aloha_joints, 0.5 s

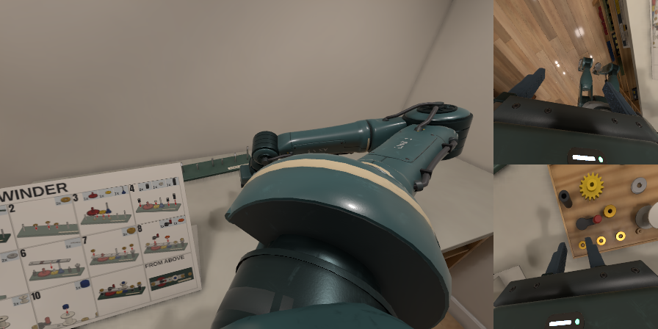R joints 79 124 -93 138 -114 71 78, 220 -500 85, 18 -27 -94, -85 -53 -1, 35. L joints -3 124 33 118 -46 96 -138, 306 294 338, 0 0 -100, 0 -100 0, 110. Torso joints 347. Base. Head -66 34. Camera 66 -81 493, 34 -75 -56, -91 -41 0
[-0.045, 2.158, 0.578, 2.066, -0.811, 1.674, -2.413, 1.00, 1.373, 2.166, -1.629, 2.413, -1.996, 1.247, 1.364, 0.32, 0.347, 0.000, 0.000, 0.000, -1.144, 0.597]

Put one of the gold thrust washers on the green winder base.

[-0.044, 2.159, 0.579, 2.064, -0.810, 1.677, -2.414, 1.00, 1.343, 2.174, -1.725, 2.434, -2.090, 1.174, 1.416, 0.32, 0.346, 0.000, 0.000, 0.000, -1.144, 0.597]
